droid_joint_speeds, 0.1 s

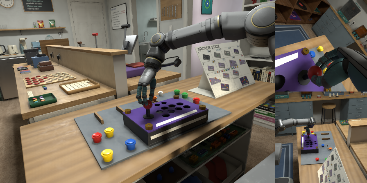R joints 19 42 46 73 9 75 -92, 488 181 129, 0 1 -100, -32 95 1, 22, tips 12 22 104, 20 56 105, 6 58 105. Torso joints 447. Base. Camera 1 498 358, 82 -47 -31, -51 -86 -6

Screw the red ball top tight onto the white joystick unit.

[0.13, -0.91, -0.19, 1.06, 0.49, -1.37, 1.29, 0.91, 0.000, 0.000, 0.000, 0.000, 0.000, 0.000, 0.000, 0.000, 0.000, 0.000, 0.000, 0.000, 0.00]
